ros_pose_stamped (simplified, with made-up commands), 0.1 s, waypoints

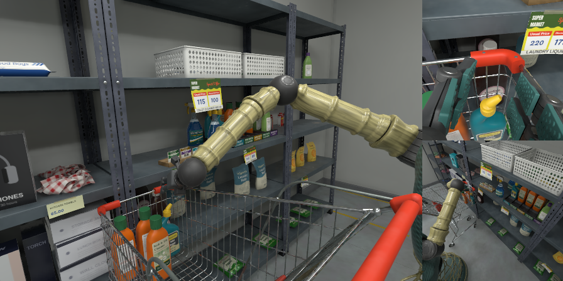R 965 -188 358, 50 -71 -50, -86 -45 -23, 47. Base. Camera 721 644 709, 10 -97 -21, -100 -9 -4
pose: {position: {x: 0.9653, y: -0.1876, z: 0.3576}, orientation: {x: 0.709, y: -0.495, z: 0.473, w: 0.168}}
gripper: {position: 0.0471}
base: {forward: 0.0000, left: 0.0000, turn_left: 0.000}

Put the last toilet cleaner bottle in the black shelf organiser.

pose: {position: {x: 0.9598, y: -0.1831, z: 0.2676}, orientation: {x: 0.716, y: -0.477, z: 0.480, w: 0.170}}
